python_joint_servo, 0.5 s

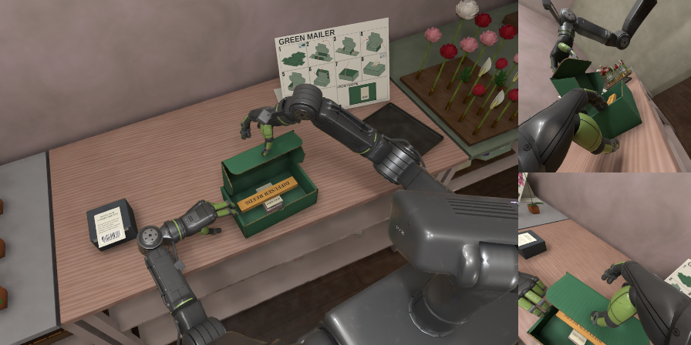R joints 72 10 -42 84 44 -90 46, 588 11 1076, -2 30 -95, 99 16 3, 65, tips 15 7 124, 24 87 125, 6 87 125, -10 40 66, -22 39 60. L joints 35 22 -6 64 99 -92 -81, 520 160 885, 6 -64 -76, -5 76 -65, 65, tips 15 -7 125, 24 -86 125, 6 -87 125, -10 -40 66, -22 -39 59. Torso joints 407. Base. Camera -9 271 1806, 55 -24 -80, -47 -88 -6
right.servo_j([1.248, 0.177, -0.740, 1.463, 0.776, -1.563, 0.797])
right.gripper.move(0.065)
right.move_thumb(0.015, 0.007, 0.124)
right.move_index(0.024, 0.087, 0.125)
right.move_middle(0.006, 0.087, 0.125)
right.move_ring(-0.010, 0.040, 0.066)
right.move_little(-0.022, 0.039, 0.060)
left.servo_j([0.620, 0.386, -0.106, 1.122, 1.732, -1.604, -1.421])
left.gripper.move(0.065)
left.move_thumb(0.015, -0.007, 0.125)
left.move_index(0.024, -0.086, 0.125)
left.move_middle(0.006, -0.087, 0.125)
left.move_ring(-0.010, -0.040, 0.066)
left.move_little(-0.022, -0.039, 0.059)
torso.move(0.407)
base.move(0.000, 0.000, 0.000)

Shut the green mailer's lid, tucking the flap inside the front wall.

right.servo_j([1.121, 0.254, -0.837, 1.699, 0.704, -1.569, 0.919])
right.gripper.move(0.066)
right.move_thumb(0.015, 0.007, 0.125)
right.move_ring(-0.010, 0.041, 0.066)
left.servo_j([0.616, 0.388, -0.123, 1.114, 1.700, -1.594, -1.413])
left.gripper.move(0.050)
left.move_index(0.024, -0.086, 0.126)
left.move_middle(0.006, -0.062, 0.120)
left.move_ring(-0.010, -0.040, 0.065)
left.move_little(-0.021, -0.039, 0.059)
